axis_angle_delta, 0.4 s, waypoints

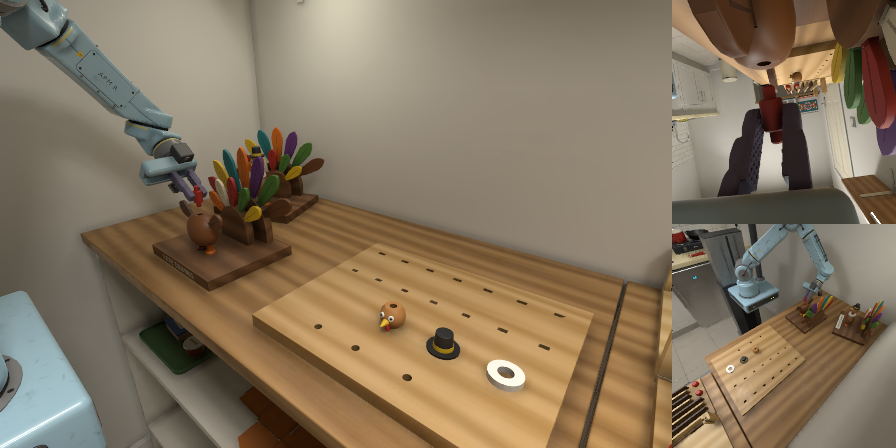R 486 198 150, 6 -77 -64, 100 8 0, 17. Base. Camera 145 -482 363, 69 62 -38, 66 -75 -1

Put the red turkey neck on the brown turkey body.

position: 0.0 0.1 -1.8; rotation: -0.31 -0.95 0.01 0.5; gripper: 0.0
base: 0.0 0.0 0.0
